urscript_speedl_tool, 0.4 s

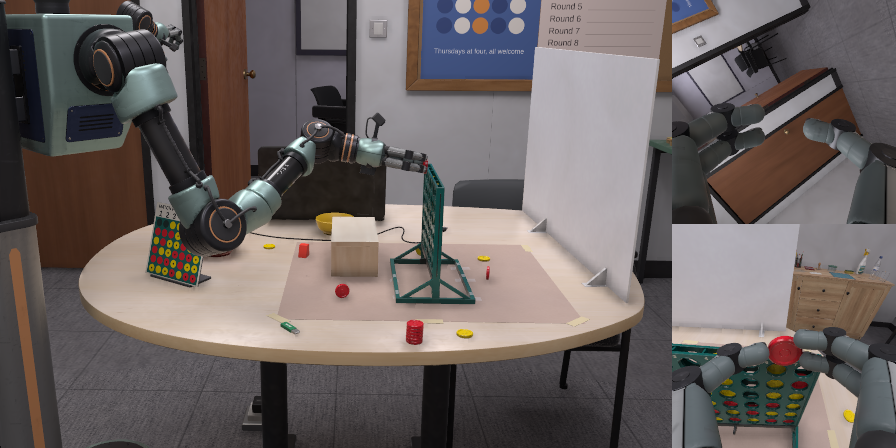R 189 277 1410, 98 19 -5, -2 -15 -99, 22, tips 0 -21 129, 12 16 129, -12 21 131. L -490 83 2085, 16 42 89, -53 80 -28, 32, tips 0 25 130, 12 -24 131, -12 -24 131. Base. Camera 570, 0 28 96, 100 0 0

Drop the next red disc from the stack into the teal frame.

speedl(in_tool([0.001, -0.088, 0.059, -0.03, 0.36, -0.14]), a=5) # right
rq_move(240) # right
set_thumb([0.000, 0.003, 0.001]) # right
set_index([0.000, 0.000, 0.000]) # right
set_middle([0.000, -0.003, -0.003]) # right
speedl(in_tool([0.000, 0.000, 0.001, 0.00, 0.00, 0.00]), a=5) # left
rq_move(191) # left
set_thumb([0.000, 0.000, 0.000]) # left
set_index([0.000, 0.000, 0.000]) # left
set_middle([0.000, 0.000, 0.000]) # left
set_base([0.000, 0.000, 0.000])
